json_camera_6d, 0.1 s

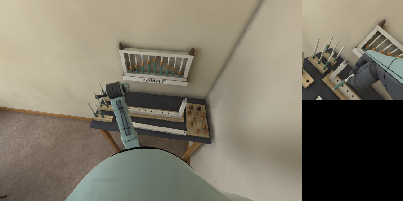R -185 -18 813, 0 56 83, -4 -83 56, 0, tips 19 44 148, 22 67 150, 8 54 76, -14 52 68. Base. Head -9 53. Camera 1687, 0 -61 -79
{"arm": {"position": [-0.185, -0.018, 0.813], "rotation": [-0.999, 0.035, -0.029, -0.045, -0.829, 0.557], "gripper": 0.000, "thumb": [0.019, 0.044, 0.148], "index": [0.022, 0.067, 0.150], "middle": [0.008, 0.054, 0.076], "ring": [-0.014, 0.052, 0.068]}, "base": [0.000, 0.000, 0.000], "head": [-0.160, 0.918]}

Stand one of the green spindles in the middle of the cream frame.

{"arm": {"position": [-0.133, -0.025, 0.818], "rotation": [-0.999, 0.036, -0.024, -0.044, -0.829, 0.558], "gripper": 0.000, "thumb": [0.020, 0.053, 0.146], "index": [0.024, 0.057, 0.146], "middle": [0.008, 0.054, 0.075], "ring": [-0.013, 0.052, 0.068]}, "base": [0.000, 0.000, 0.000], "head": [-0.159, 0.918]}
